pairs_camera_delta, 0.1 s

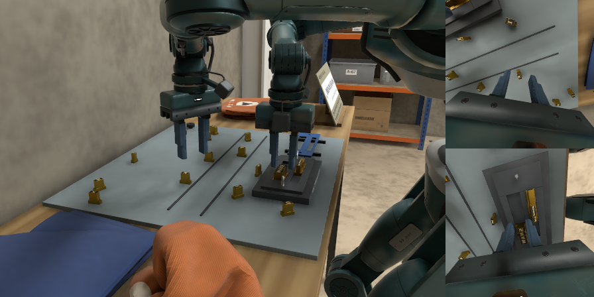R 125 27 808, 1 94 33, 94 10 -33, 25. L -60 2 775, 1 94 34, -80 21 -56, 39. Base. Camera 355, -1 -94 -34

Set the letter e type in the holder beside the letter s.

R: position x=-2 y=-20 z=-2 rotation rx=+0.0 ry=-4.7 rz=-1.7 | L: position x=+0 y=+0 z=+0 | base forward=+0 left=+0 turn_left=+0.0
